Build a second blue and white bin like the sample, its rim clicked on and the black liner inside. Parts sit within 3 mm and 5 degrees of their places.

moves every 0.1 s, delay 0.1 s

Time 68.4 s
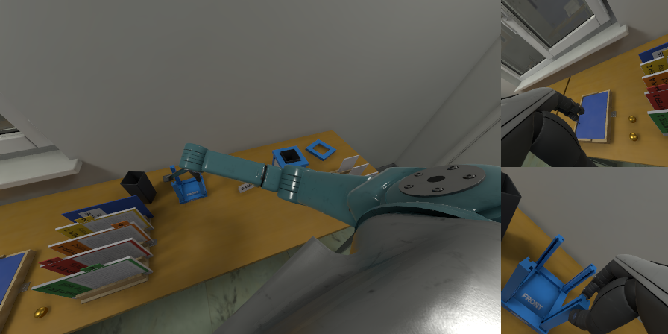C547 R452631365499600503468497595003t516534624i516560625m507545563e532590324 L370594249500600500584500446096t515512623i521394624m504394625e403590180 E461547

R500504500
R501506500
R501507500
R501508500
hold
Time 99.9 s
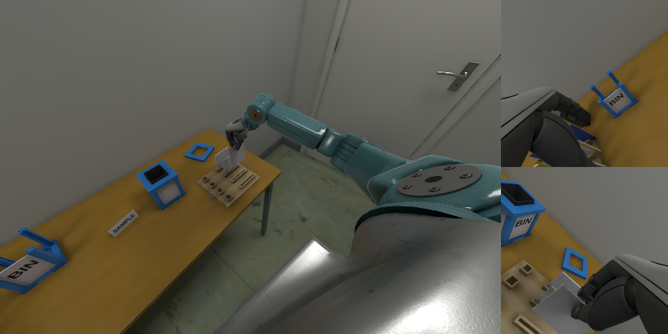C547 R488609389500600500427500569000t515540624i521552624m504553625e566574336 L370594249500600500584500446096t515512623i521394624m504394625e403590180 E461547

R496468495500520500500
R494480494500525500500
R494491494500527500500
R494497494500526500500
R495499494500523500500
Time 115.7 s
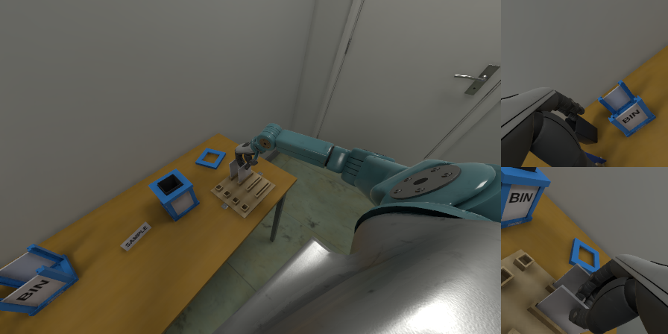C547 R495637386500600500424500565004t516536624i522556625m504553626e573581329 L370594249500600500584500446096t515512623i521394624m504394625e403590180 E461547

Rt500499500i499495500
Rt501509497i499496498m500496498
Rt503527489i499486493m500490495
Rt506541478i498477486m501485492
Rt506542474i498474484m502484490
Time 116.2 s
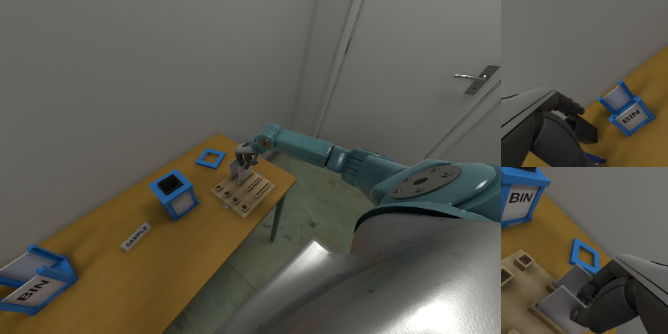C547 R495637386500600500424500565000t515538624i521552625m503552625e573581329 L370594249500600500584500446096t515512623i521394624m504394625e403590180 E461547

Rm502483490
hold
R500499500t506541475i498474484
R500494500
R500487500
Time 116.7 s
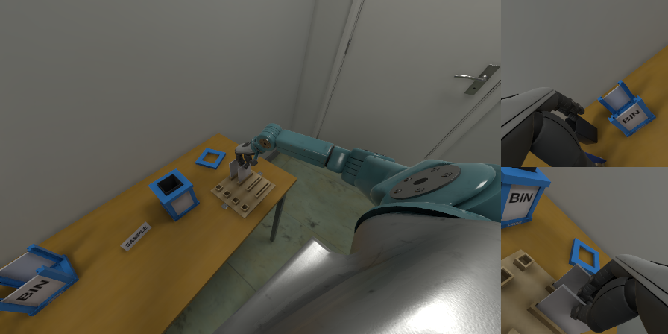C547 R495637386500600500424500565000t515540623i521552625m504552625e573581329 L370594249500600500584500446096t515512623i521394624m504394625e403590180 E461547

R500475500
R500463499
R500451500
R499445499499498500500
R497446497499493500500
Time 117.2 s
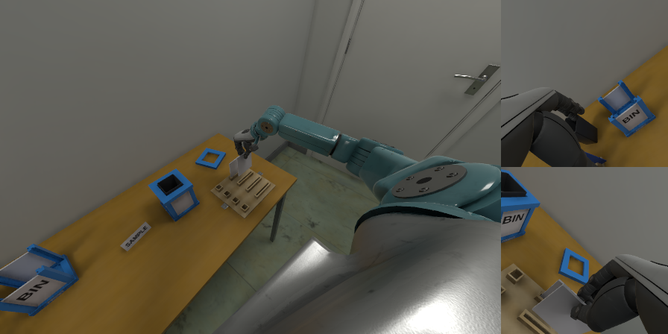C547 R495616385500600500423500564000t515540624i521552625m504552625e576574333 L370594249500600500584500446096t515512623i521394624m504394625e403590180 E461547

R494452494500488500500
R491465489500482500500
R487478486500476500500
R485489484500472500500
R485497484499471500500
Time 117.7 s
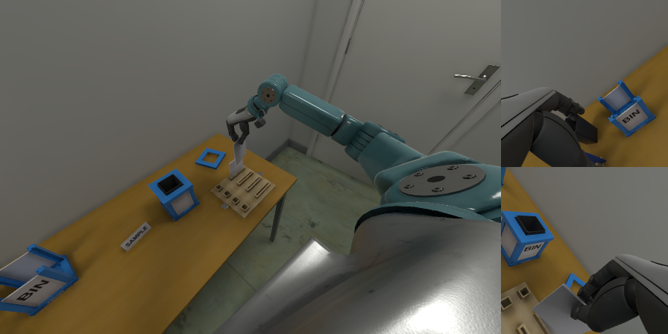C547 R490599380500600500406500533000t515540624i521552625m504552625e573568337 L370594249500600500584500446096t515512623i521394624m504394625e403590180 E461547

R487500485499474500500
R489500488500479500500
R493500492500485500500
R496500495500491500500
R498500498500496500500
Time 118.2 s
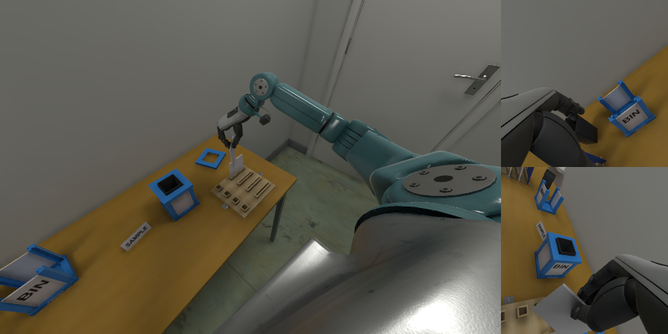C547 R485599374500600500400500499000t515540624i521552625m504552625e566569339 L370594249500600500584500446096t515512623i521394624m504394625e403590180 E461547

hold
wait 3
Rm501482489
B501501506
B502502515
B504503526
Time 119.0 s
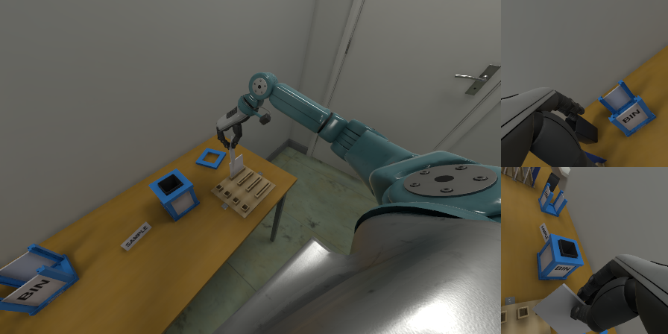C547 R485599374500600500400500498000t515539624i521552625m504552625e565569339 L370594249500600500584500446096t515512623i521394624m504394625e403590179 E461547

B506505536
B507506545
B508507553
B509508561
B510509568
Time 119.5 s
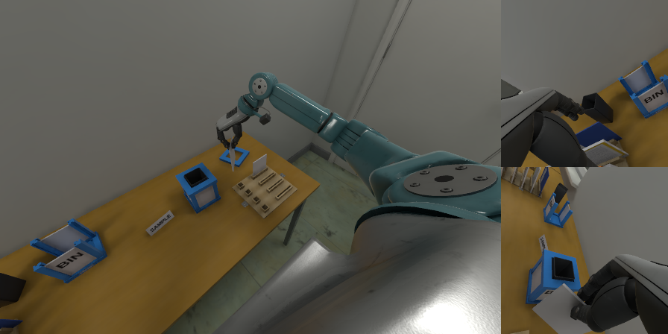C547 R485599374500600500400500498000t515539624i521552625m504552625e562569341 L370594249500600500584500446096t515512623i521394624m504394625e404590177 E461547

B510510572
B511510575
B511510578
B511510579
B511510577
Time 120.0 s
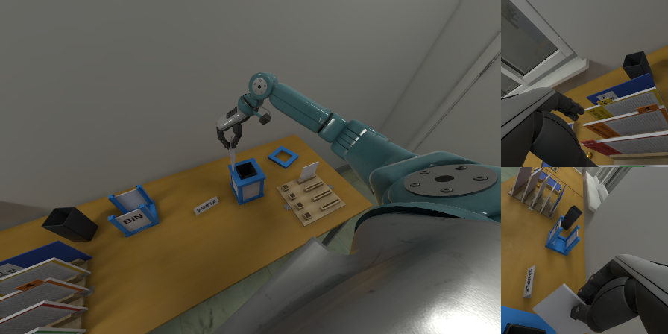C547 R485599374500600500400500498000t515539624i521552625m504552625e562569341 L370594249500600500584500446096t515512623i521394624m504394625e404590176 E461547

B511510574
B511510571
B510509566
B509508559
B507506552
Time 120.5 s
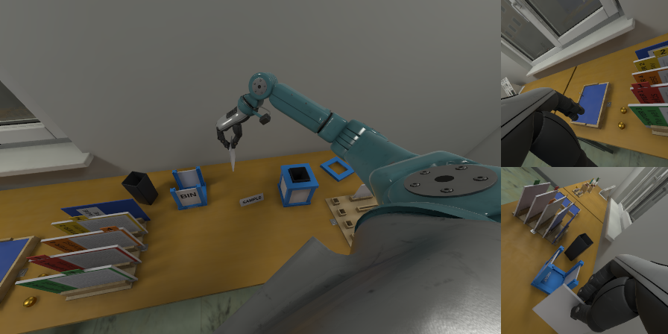C547 R485599374500600500400500498000t515539624i521552625m504552625e563569340 L370594249500600500584500446096t515512623i521394624m504394625e404590177 E461547

B506505543
B505504533
B504503523
B502502513
hold
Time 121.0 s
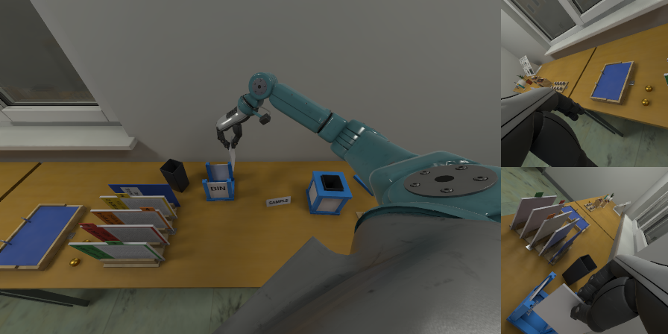C547 R485599374500600500400500498000t515539624i521552625m504552625e566569339 L370594249500600500584500446096t515512623i521394624m504394625e404590179 E461547

hold
hold
hold
hold
hold
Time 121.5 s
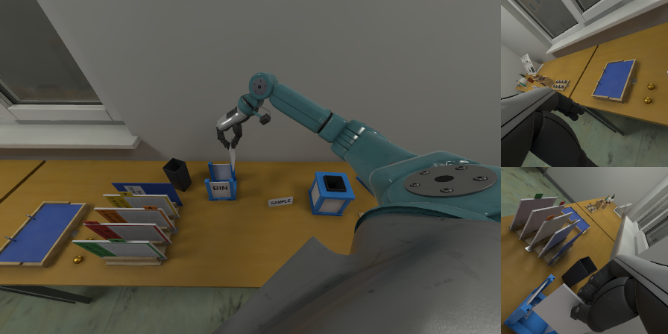C547 R485599374500600500400500498000t516539624i521552625m504552625e566569339 L370594249500600500584500446096t515512623i521394624m504394625e403590180 E461547

R499502499500499501500
R498505498501498503500
R498512497501497504500
R498518497501497503500
R498517499
R499513500500499501500
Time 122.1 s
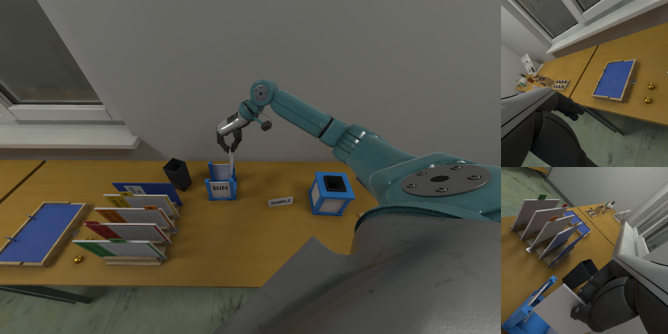C547 R484605373495600501400495494000t516539624i521552625m504552625e567572337 L370594249500600500584500446096t515512623i521394624m504394625e403590180 E461547

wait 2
R500500500
hold
Rt505540475i498475485m501481488
R500501500
R500503500
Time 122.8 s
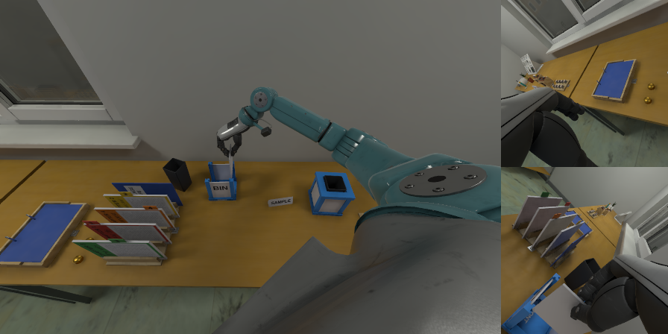C547 R483608373495600501400495494000t515539623i521552625m504551625e567573337 L370594249500600500584500446096t515512623i521394624m504394625e403590180 E461547

R501505500
R501505500
R500505500
R500504500
hold
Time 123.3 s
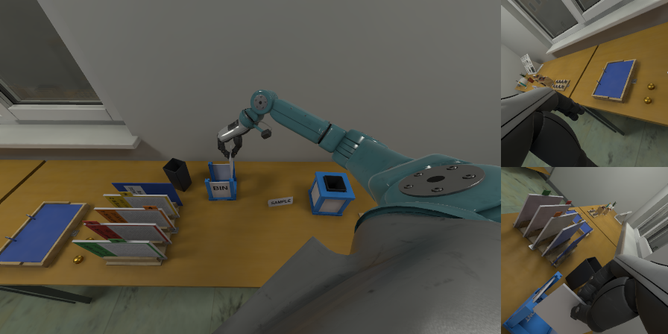C547 R484610373495600501400495494000t516540623i521552625m505551625e567574336 L370594249500600500584500446096t515512623i521394624m504394625e403590180 E461547

R500501500
hold
hold
R500504500
R500508500
R500515500500501500500
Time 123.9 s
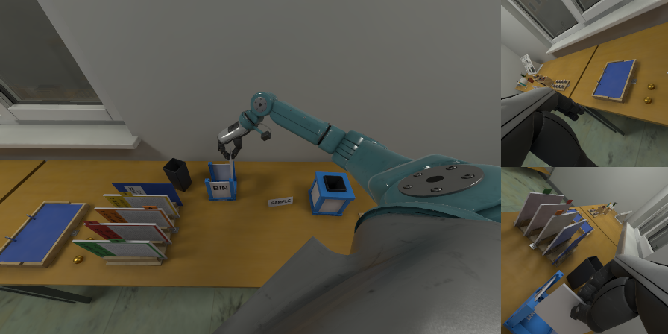C547 R484612373495600501400495494000t516540623i521552625m505551625e567574336 L370594249500600500584500446096t515512623i521394624m504394625e403590180 E461547

R500520500
R500524499
R500528500
R500529500501500500500
R500529500
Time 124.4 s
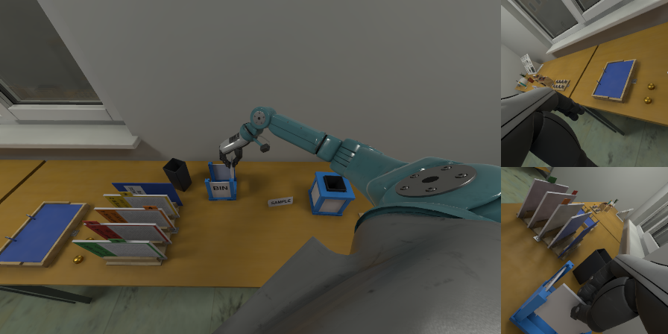C547 R484625373495600501400495495000t516540623i521552625m505551625e566579333 L370594249500600500584500446096t515512623i521394624m504394625e403590180 E461547

R499526500
R500523500
R500517500
R500510500
R500504500
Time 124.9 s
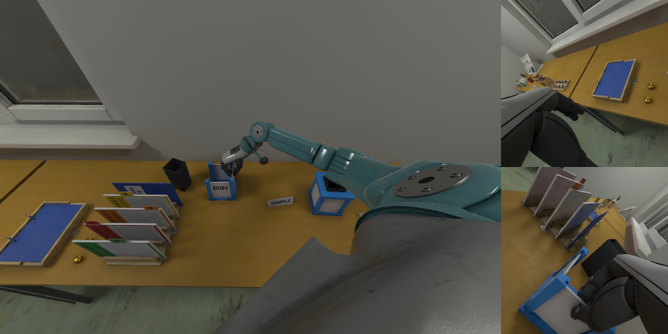C547 R483636373495600502400495495000t516540623i521552625m505551625e564583331 L370594249500600500584500446096t515512623i521394624m504394625e403590180 E461547

hold
hold
Rt503531484i498481490m501485491
Rt501511496i499493497m500495497
Rt500499500i500501500m501500500
Rt500499500m501501500
